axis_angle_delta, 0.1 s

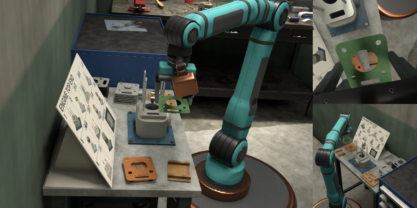R 404 269 209, -1 0 -100, -99 13 1, 95. Camera 665 1305 728, -17 -88 -45, -98 15 9

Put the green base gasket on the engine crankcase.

position: 1.4 -6.0 3.7; rotation: -0.37 -0.18 0.91 1.7; gripper: 9.2
